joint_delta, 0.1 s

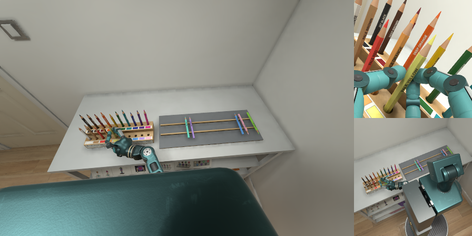R joints -115 14 77 90 -50 -1, -266 491 109, -57 82 1, 82 57 1, 8, tips 0 -19 151, 7 4 152, -8 4 152. Torso joints 569. Base. Head 85 52. Camera 37 75 717, 5 61 -79, 100 -9 0

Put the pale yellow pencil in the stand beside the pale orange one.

R500503471521499467492t500505499i497498499m503498499 B500500500 E500500
